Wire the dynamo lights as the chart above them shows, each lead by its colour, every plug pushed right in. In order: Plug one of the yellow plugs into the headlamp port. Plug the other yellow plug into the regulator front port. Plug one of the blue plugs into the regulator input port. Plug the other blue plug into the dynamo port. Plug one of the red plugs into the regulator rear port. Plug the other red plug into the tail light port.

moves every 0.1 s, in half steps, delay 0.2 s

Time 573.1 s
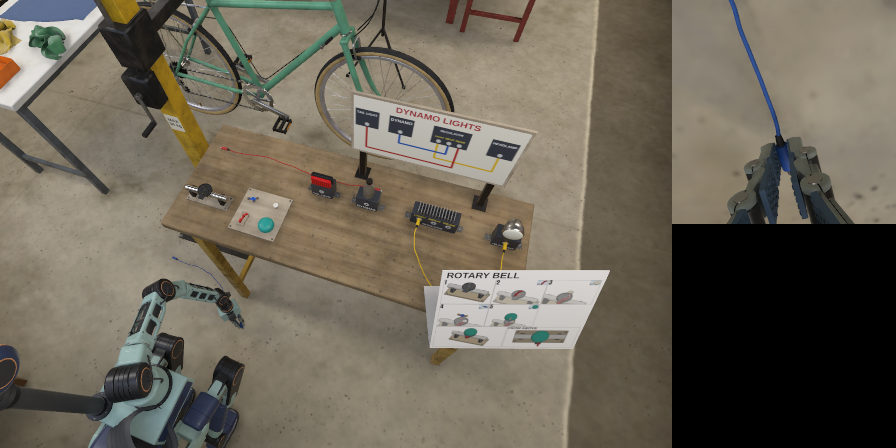C561 R351996378512597479587500550010e312847371

R500472498e500474500
R500464500e500466500
R500460500e500462500
R500456500e500456502
R500450500e501450504
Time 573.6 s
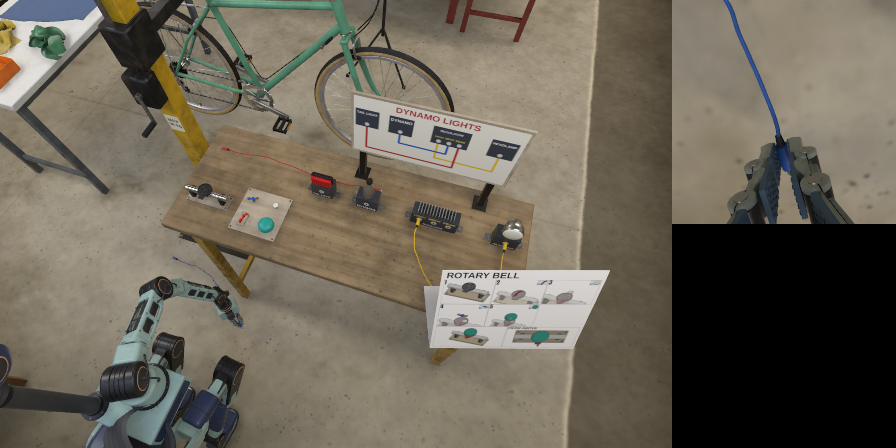C561 R351988378512597479587500550010e312839371

R500448500e501450504
R500452500e500454500
R500456500e500458500
R500458500e500458500
R500458500e500460500
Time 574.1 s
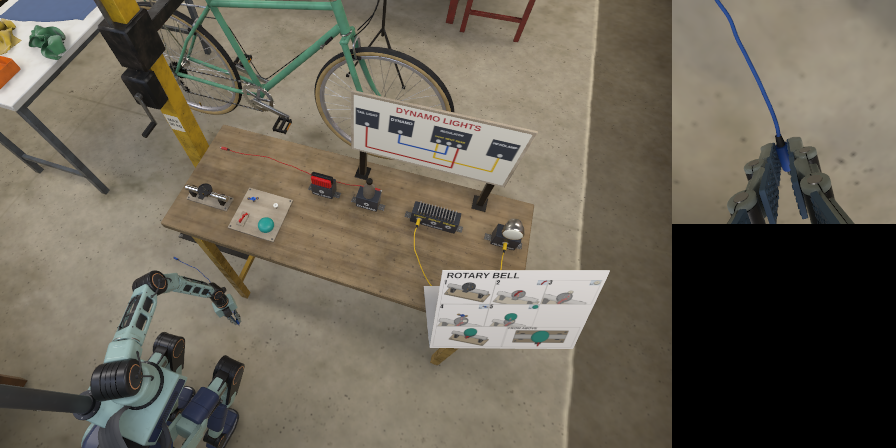C561 R351975378512597479587500550010e312825372

R500458500e500460500
R500460500e500462498
R500456500e500458500
R500458500e500458500
R500460500e500462500
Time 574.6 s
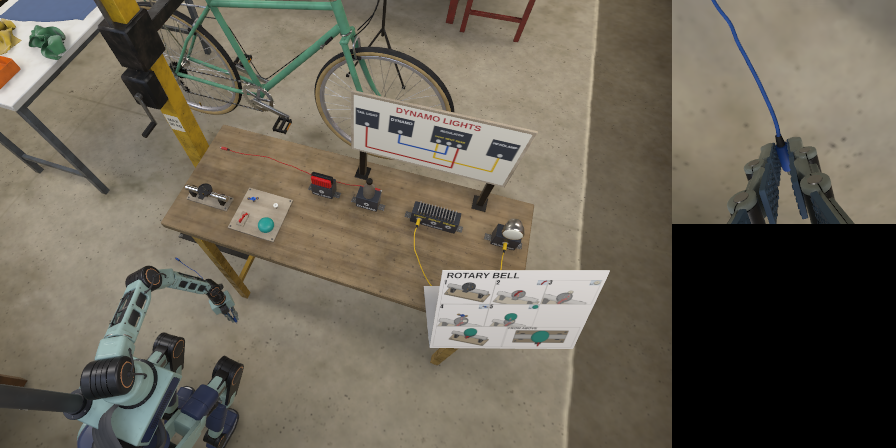C561 R351963378512597479587500550010e312814372

R500460498e500460500
R500456500e500458500
R500458500e500458500
R500458500e500458500
R500460500e500462500
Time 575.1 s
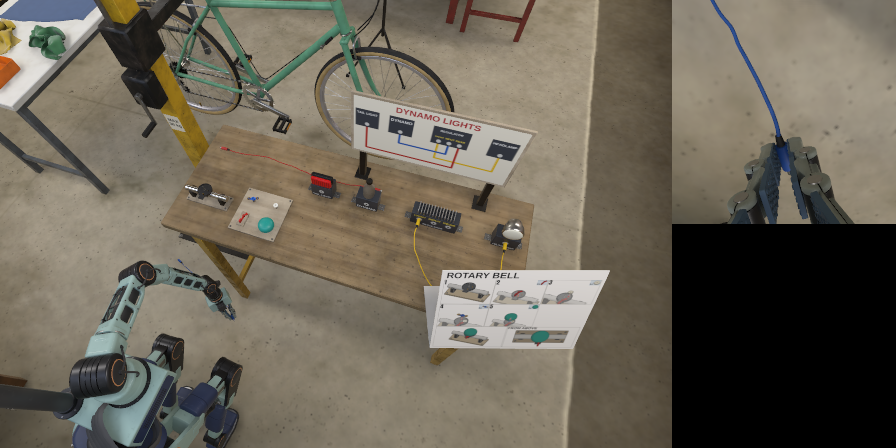C561 R351952378512597479587500550010e312802372

R500462500e500462500
R500462500e500462500
R500460500e500462500
R500460500e500462498
R500456500e500456500
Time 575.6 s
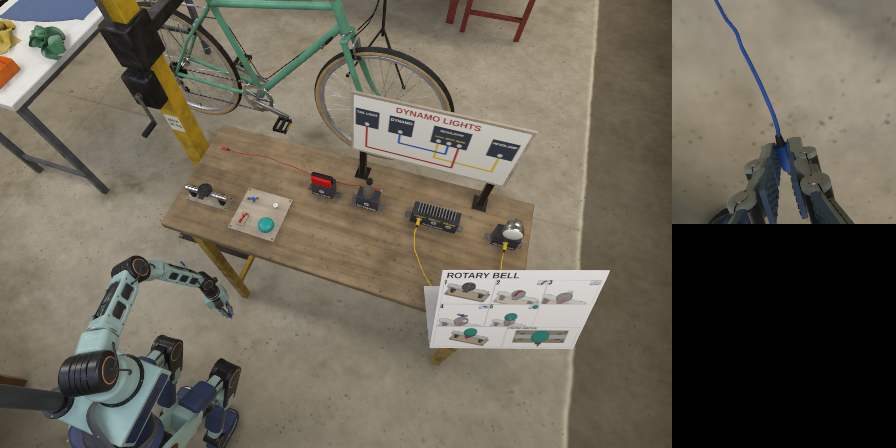C561 R351941378512597479587500550010e312791372

R500456500e500456500
R500458500e502458500
R500456500e500456500
R500456500e500456500
R500458500e500458500
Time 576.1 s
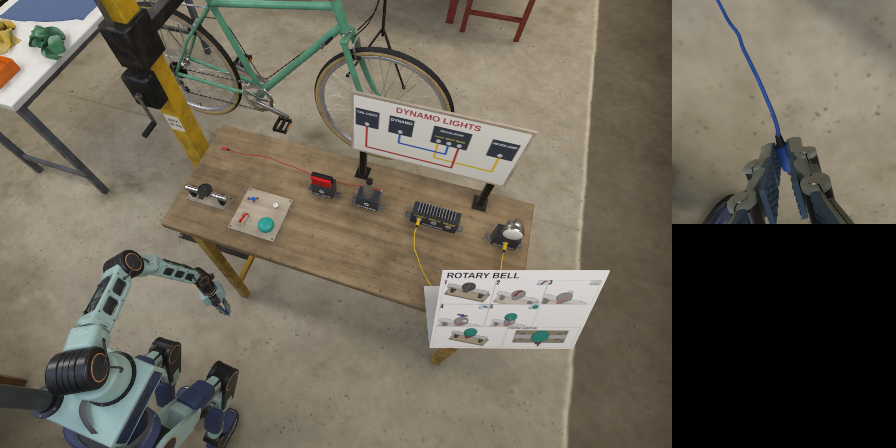C561 R351929378512597479587500550010e312779371

R500456500e500458500
R500456500e500458500
R500458500e500458500
R500460500e500460500
R500460500e500462500
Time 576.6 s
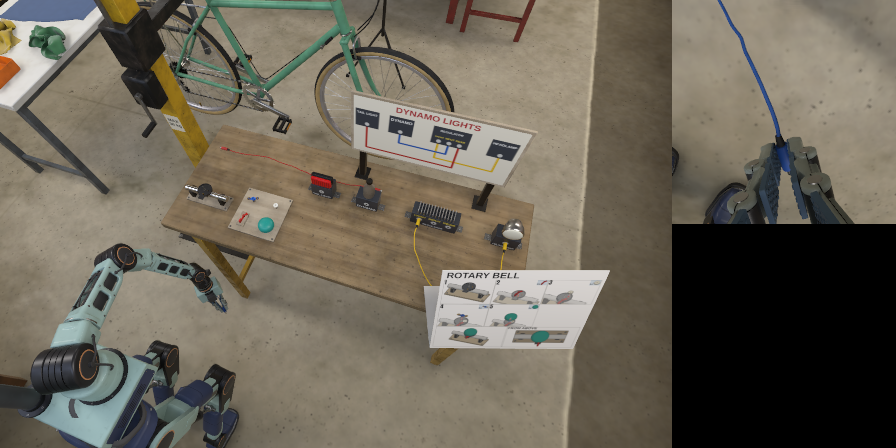C561 R351917378512597479587500550010e312768371

R500458500e500458500
R500458500e500460500
R500462500e500462498
R500468500e501468496
R500474500e501476496
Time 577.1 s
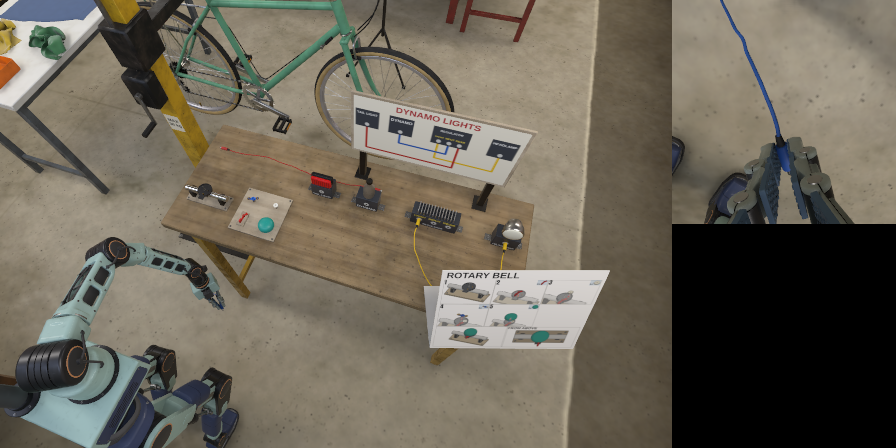C561 R351906378512597479587500550010e312757371

R500480500e502480498
R500486500e500488500
hold
hold
hold
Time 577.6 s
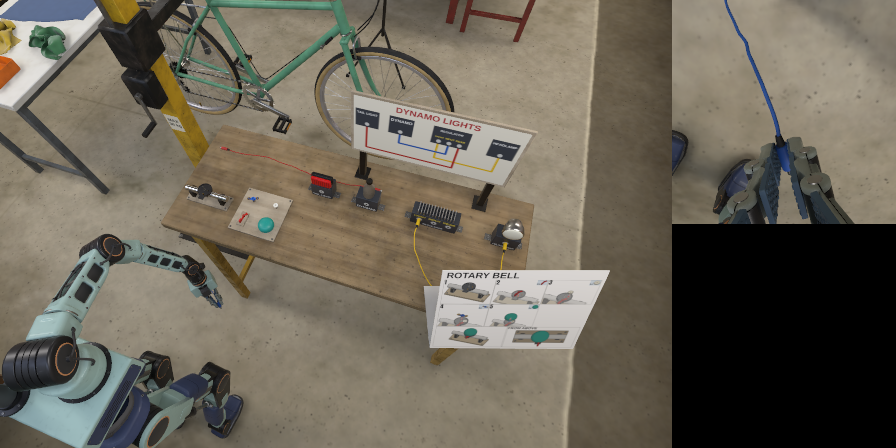C561 R351900378512597479587500550010e312752371

hold
hold
hold
hold
hold
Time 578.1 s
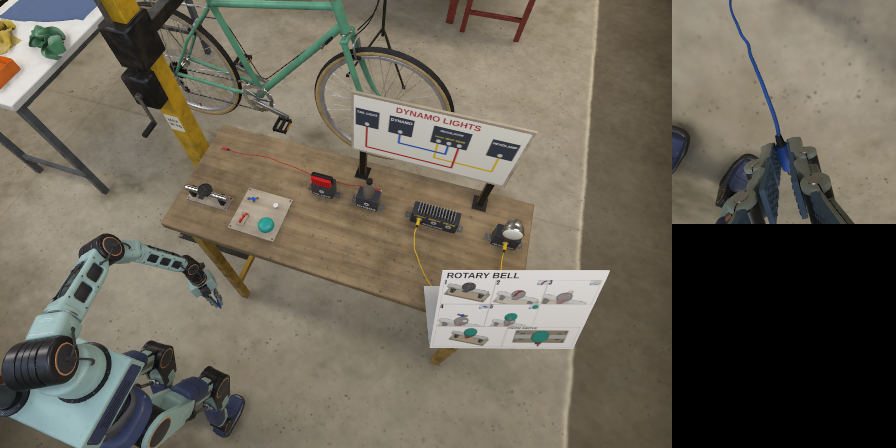C561 R351900378512597479587500550010e312752371

R502478484500494500500
R506454469498486500500
R509436461498480500500
R513424458496476499500
R515410464494476497500
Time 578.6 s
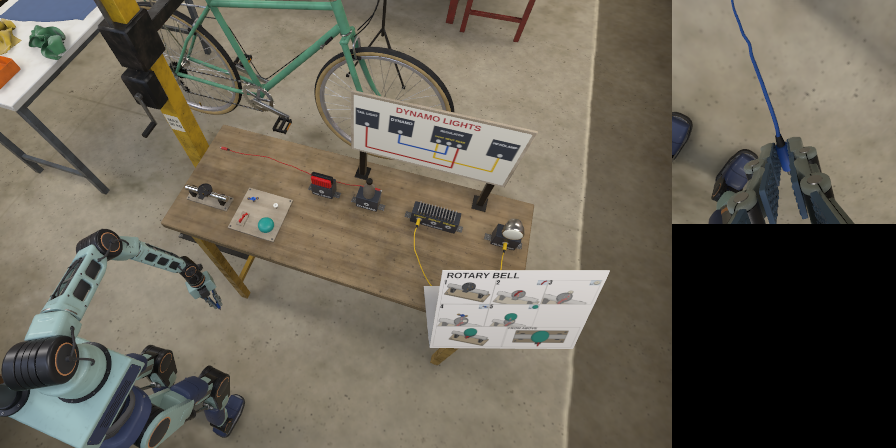C561 R352894374514597480583500556010e314741375

R517400474491478495500
R520390483493480493500
R525380491493478493500
R527376492493478493500
R525380493491480491500
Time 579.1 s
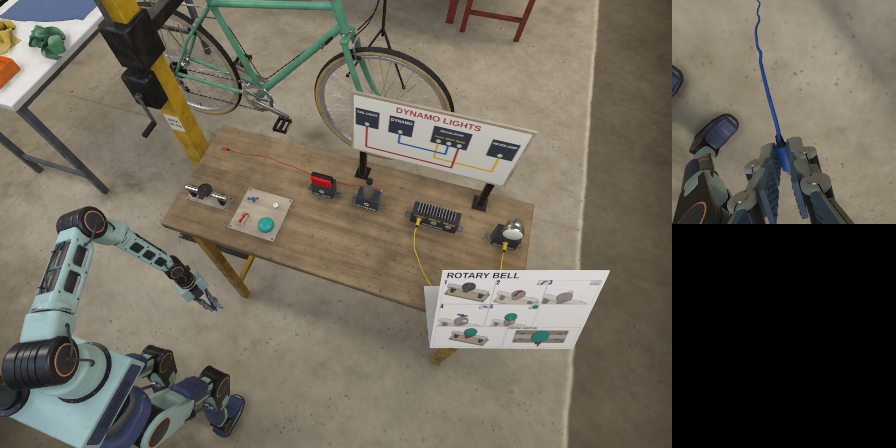C561 R357867366522596481569499573010e312713377

R526378495491480491500
R524378497493478491500
R524378497493478493500
R524376497493480491500
R524378499492486489500
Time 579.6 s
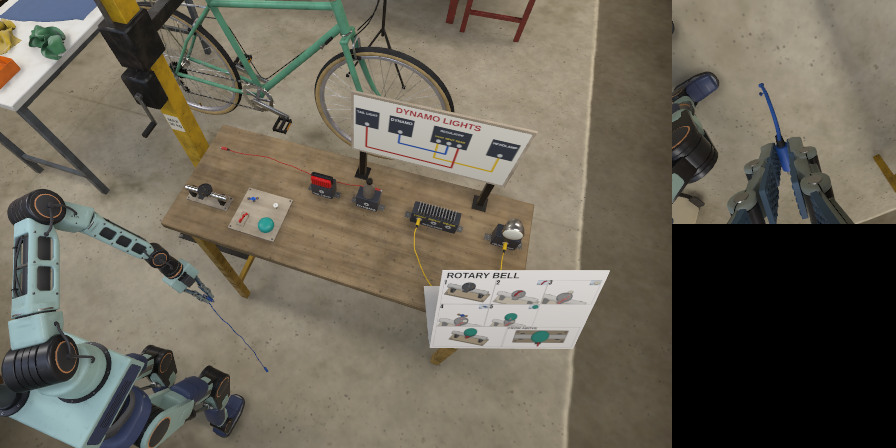C561 R363833364533593482551499586010e302686369

R524378501493490489500
R525378503492492487500
R525376505494494487500
R523376505494498487500
R523378507494498485500
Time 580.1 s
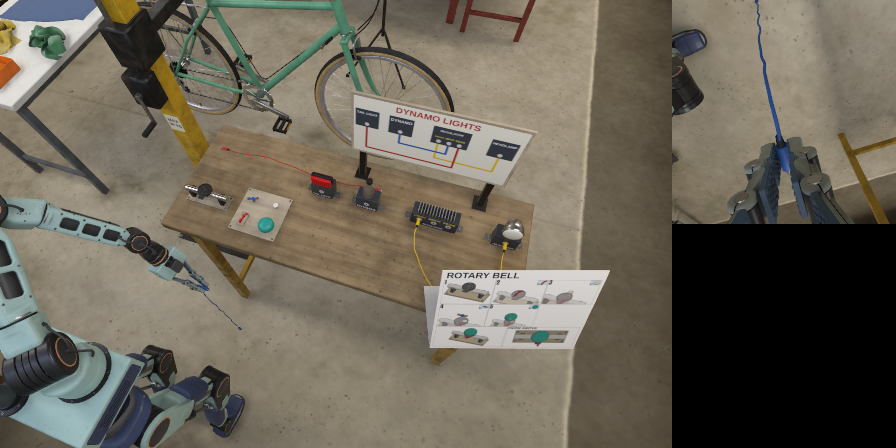C561 R370800364543589482540500592010e288668354

R523374509494496485500
R523374509494496485500
R523376509494498485500
R523374509494498485500
R521374509494496485500
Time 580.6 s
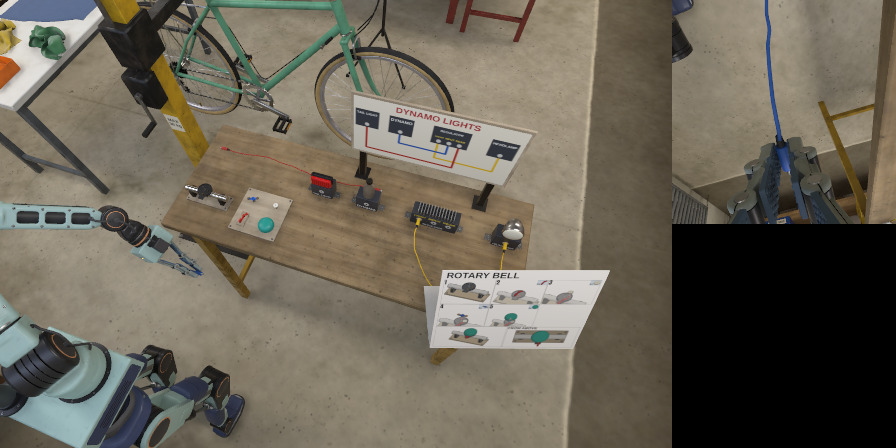C561 R376767365553583480536499593010e278658338

R521372509494496485500
R519374508494498485500
R519374508494498487500
R517372508494498487500e496486468
R515372506496498486500e498488472
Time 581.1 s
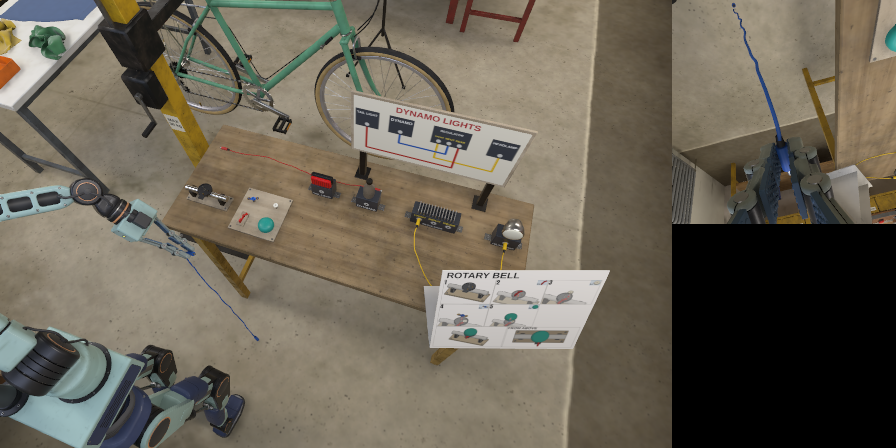C561 R381733367563575479532500595010e275652326

R511376505496500486500e497492478
R509382505496502486500e500494488
R509382505496502488500
R508380503496502488500
R506380501496502488500
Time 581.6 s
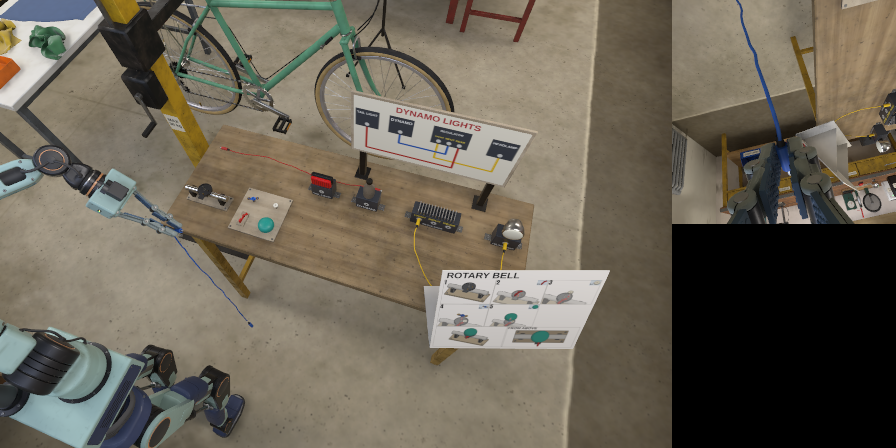C561 R385701368570568477531500595010e276648319

R504380503496502488500
R504380501496500488500
R504380501496500488500
R502382500499502490500
R502380502499502490500
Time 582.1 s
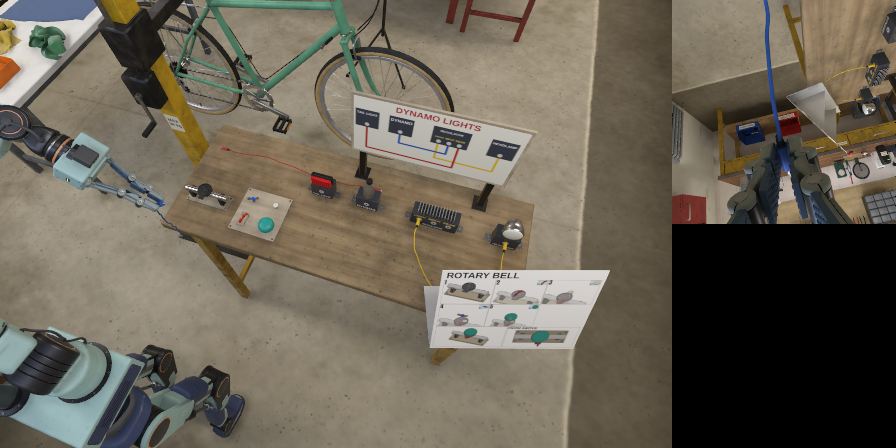C561 R386670368575561476530501595010e279646319

R504384501496502488500
R504386499496500488500
R502394502497500490500
R502408500499502490500
R500434502499502492500
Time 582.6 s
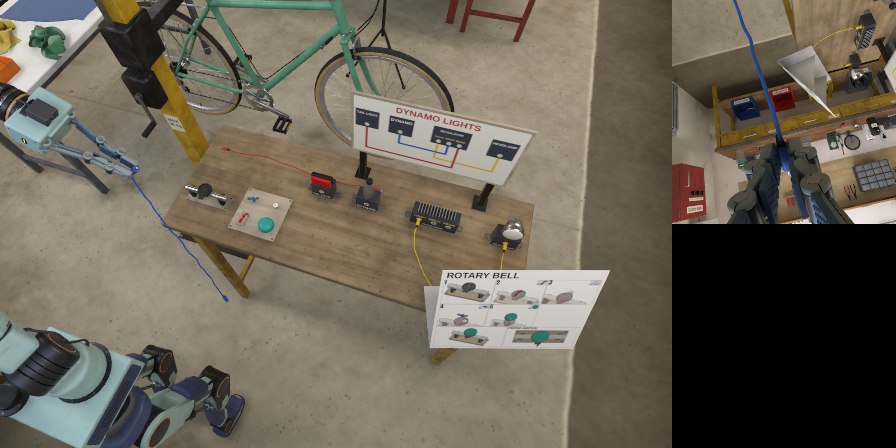C561 R387639368580554474531500595010e289643324

R498458502
R498480500
R500494500500500498500
hold
hold
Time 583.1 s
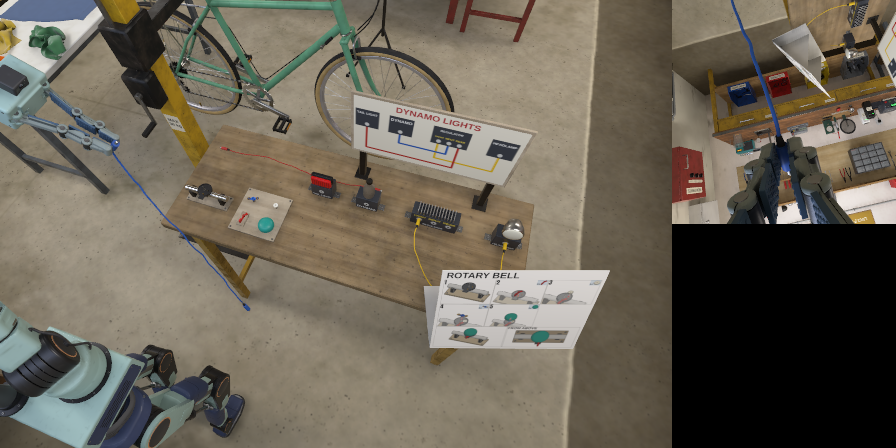C561 R388626368582551473531500595010e294642327

hold
hold
hold
hold
B501499500
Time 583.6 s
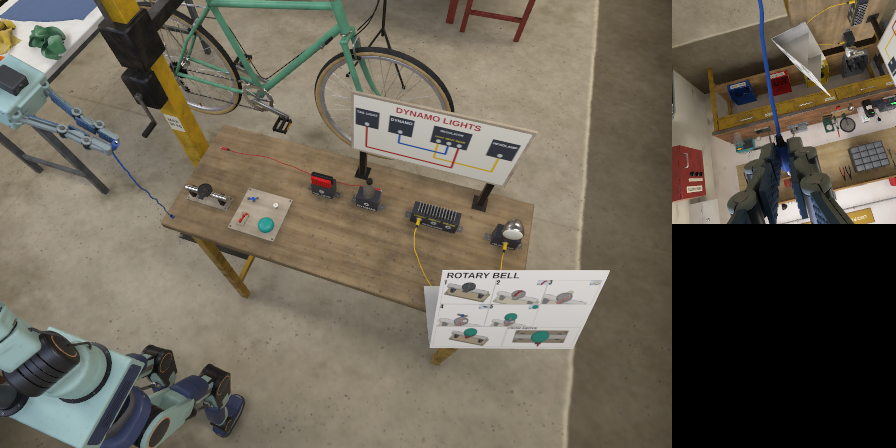C561 R388626369582550473531500595010e293642327

B504496500
B507491500
B511487500
B514484500
B516481500
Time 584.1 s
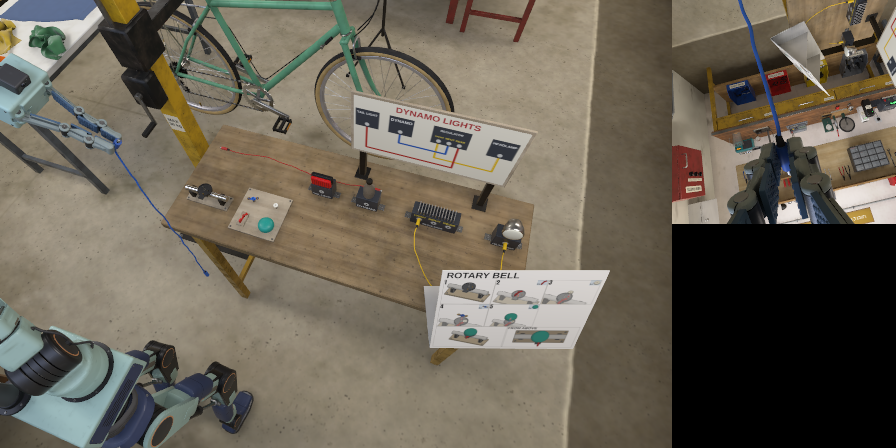C561 R391626370582550473531500595010e297642328

B518478500
B521475500
B524472500
B526469500
B529466500
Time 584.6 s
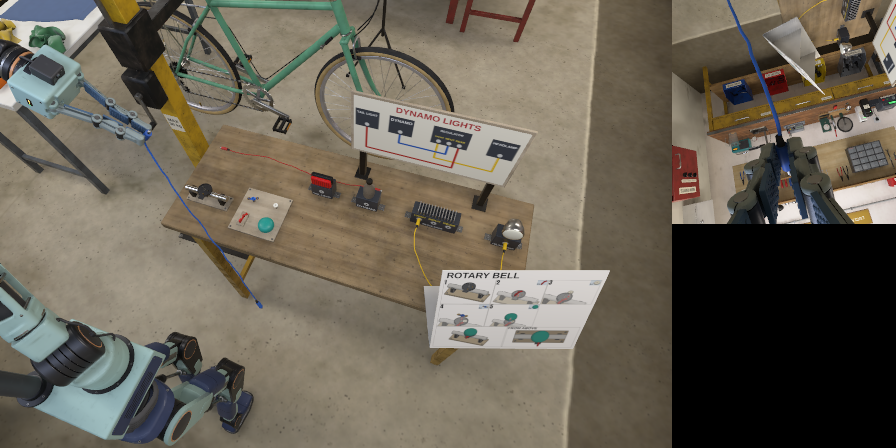C561 R405626375582550473531500595010e313642334

B530465500
B531465500
B532463500
B532462500
B532462500
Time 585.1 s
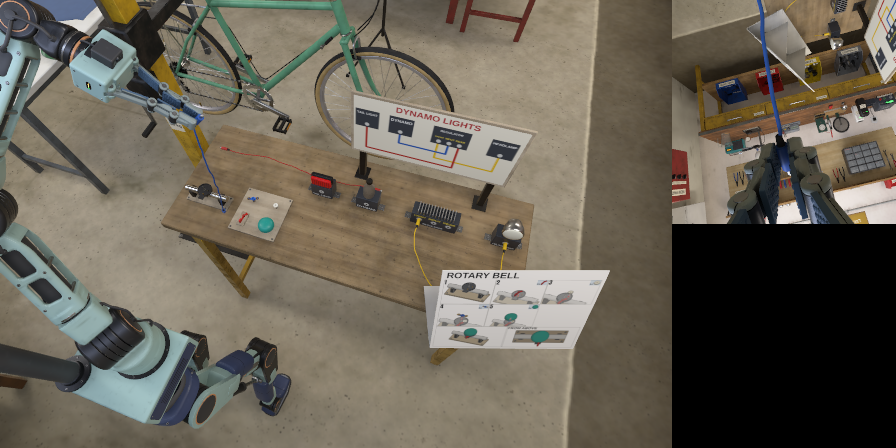C561 R428626385582550473531500595010e336642344

B533461500
B532462500
B531463501
B530465501
B529466500
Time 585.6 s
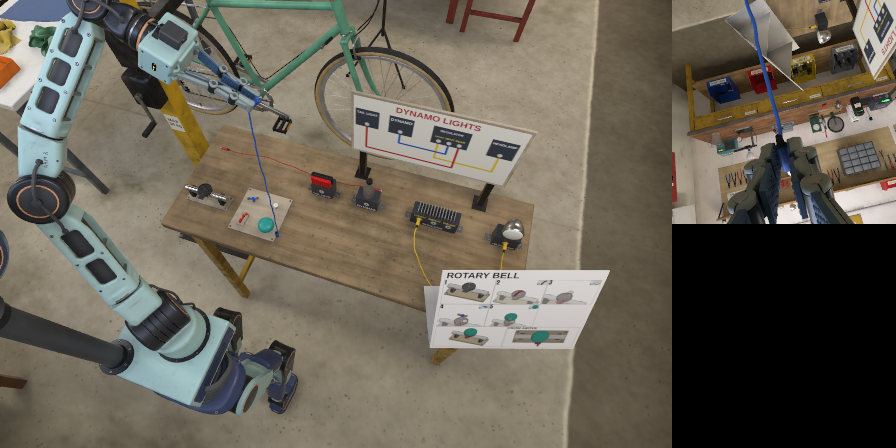C561 R454626395582550473531500595010e362642354

B528467500
B527469500
B524472500
B521474500
B519477500
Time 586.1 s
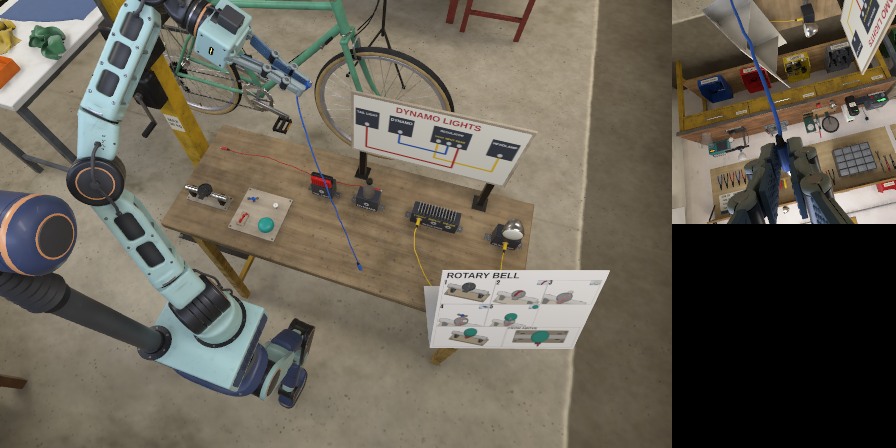C561 R476626403582550473531500595010e383642362

B516481500
B513485500
B510488500
B507492500
B504496500
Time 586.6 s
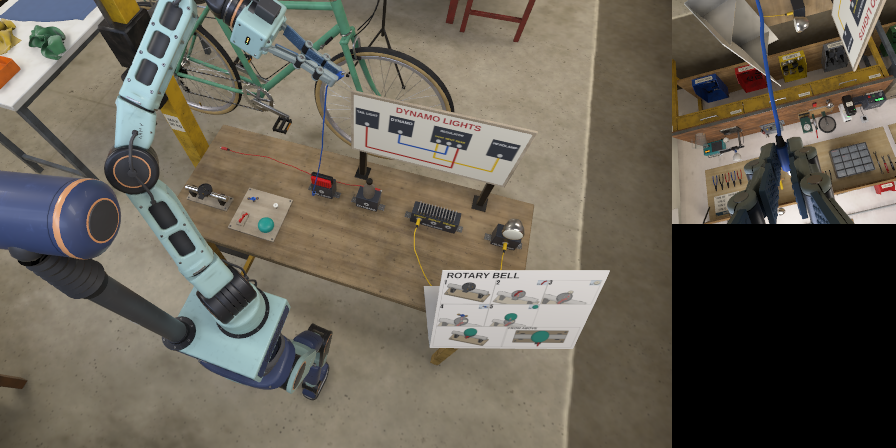C561 R489626409582550473531500595010e395642367

hold
hold
hold
hold
hold
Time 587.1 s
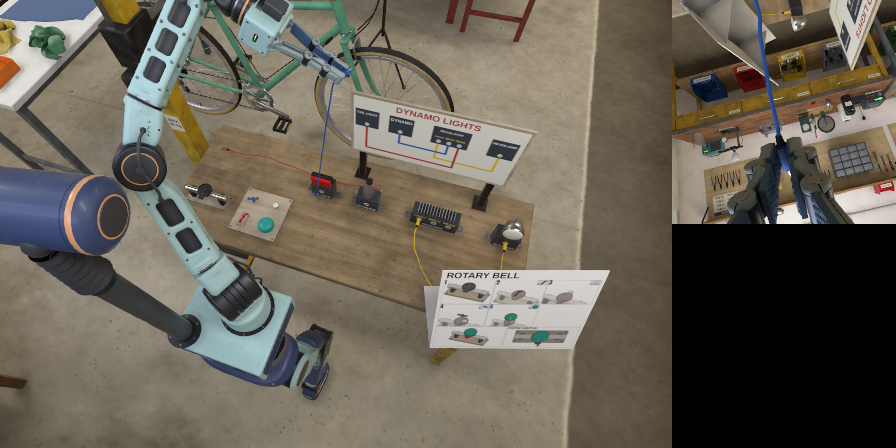C561 R491626409582550473531500595010e396642367

hold
hold
hold
hold
hold
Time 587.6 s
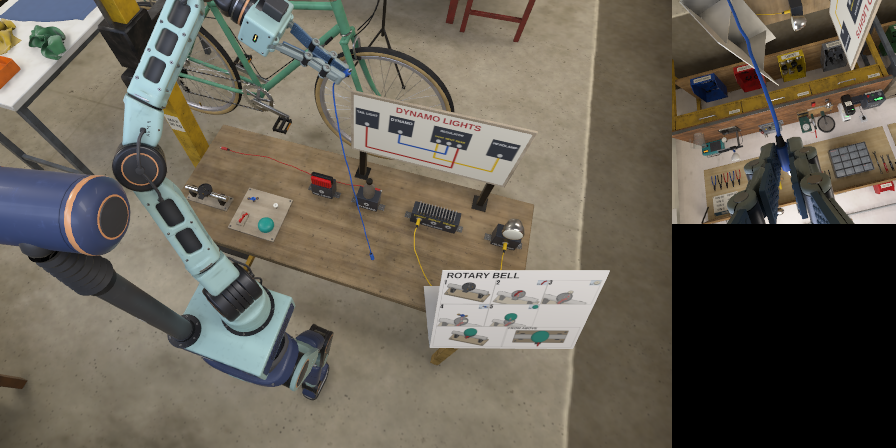C561 R491626409582550473531500595010e397642367

hold
hold
hold
hold
hold
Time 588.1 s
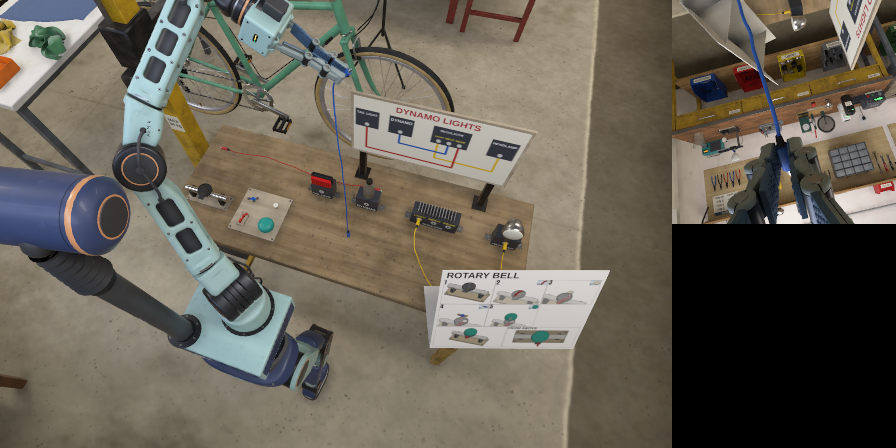C561 R491626409582550473531500595010e397642367

hold
hold
hold
hold
hold
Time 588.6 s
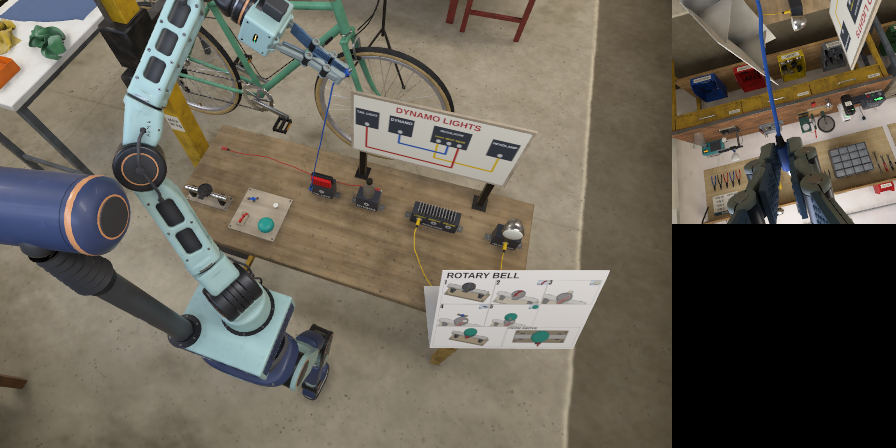C561 R491626409582550473531500595010e397642367

hold
hold
hold
hold
hold
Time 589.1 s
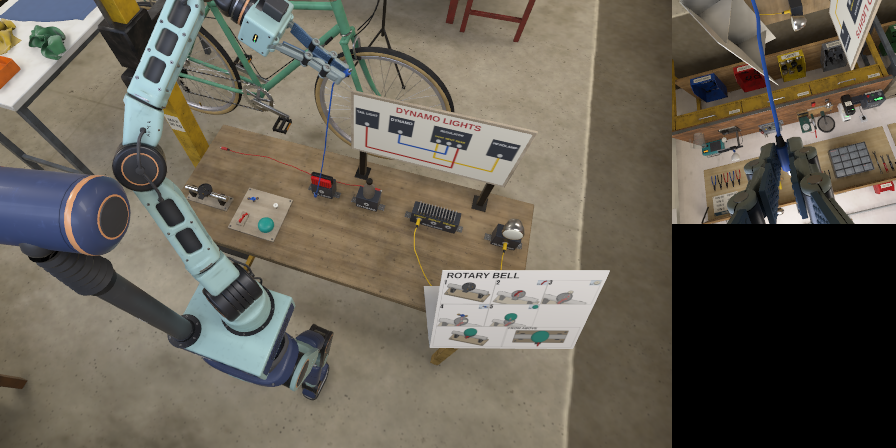C561 R491626409582550473531500595010e397642367

hold
hold
hold
hold
hold
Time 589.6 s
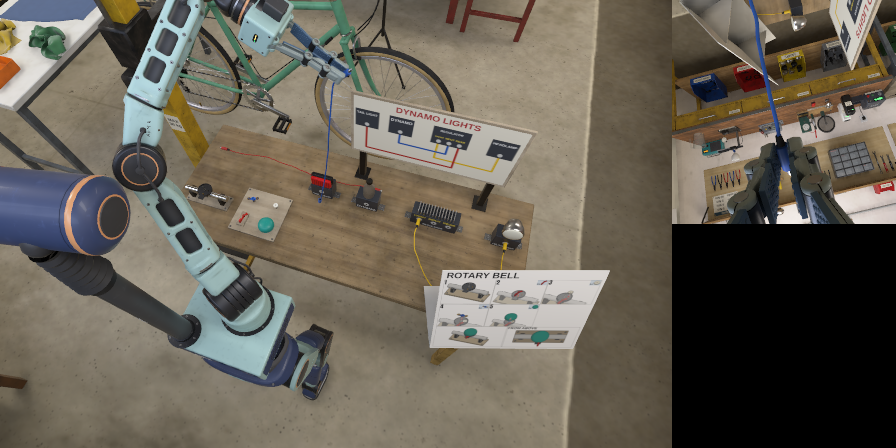C561 R491626409582550473531500595010e397642367

hold
hold
hold
hold
hold
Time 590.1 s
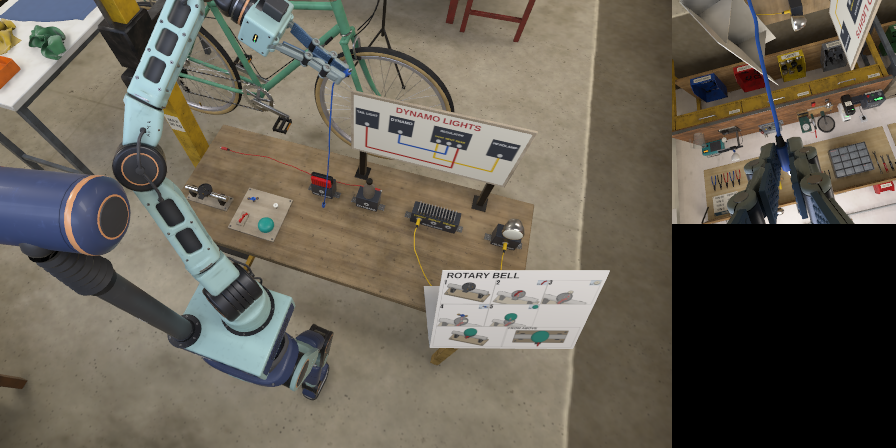C561 R491626409582550473531500595010e397642367

hold
hold
hold
hold
hold
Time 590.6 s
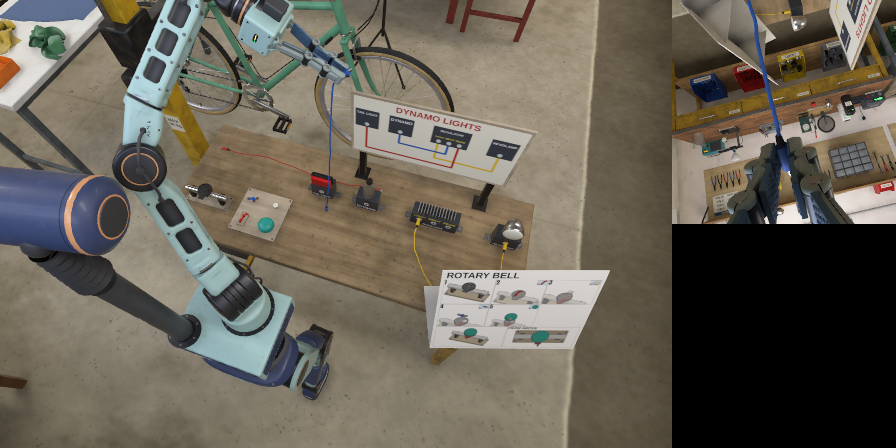C561 R491626409582550473531500595010e397642367

hold
hold
hold
hold
hold
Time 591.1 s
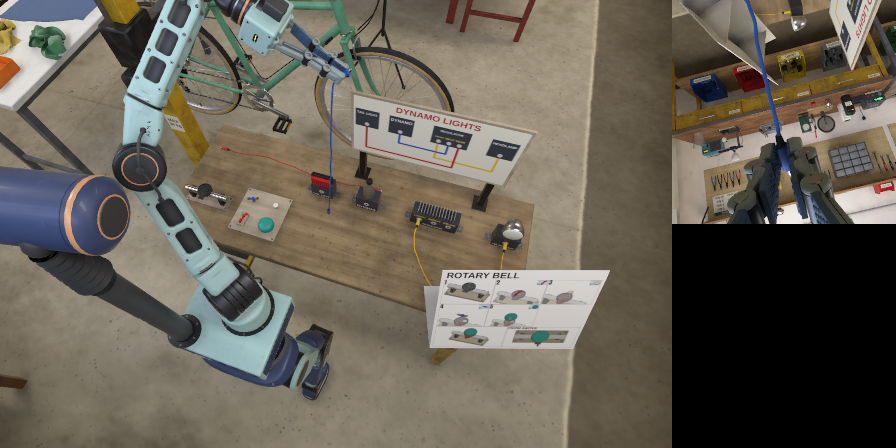C561 R491626409582550473531500595010e397642367

hold
hold
hold
hold
hold
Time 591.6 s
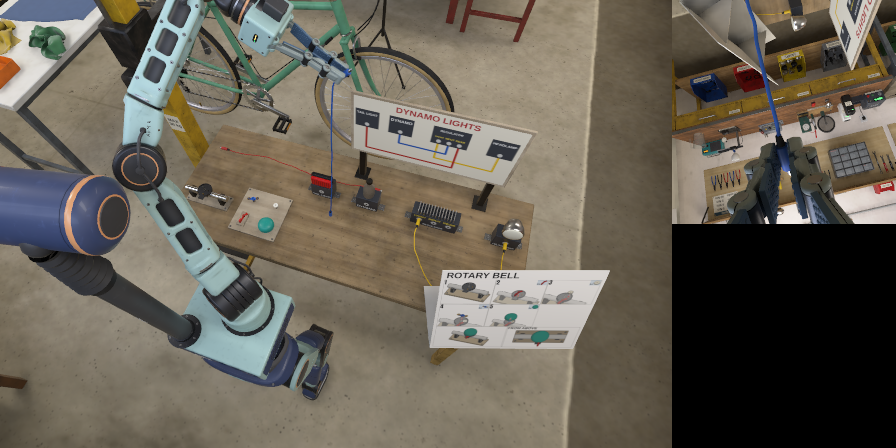C561 R491626409582550473531500595010e397642367

hold
hold
hold
hold
hold
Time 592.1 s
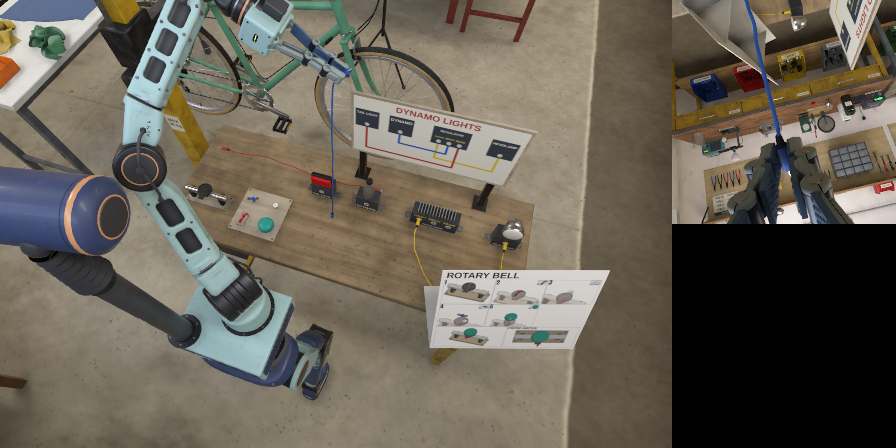C561 R491626409582550473531500595010e397642367

hold
hold
hold
hold
hold
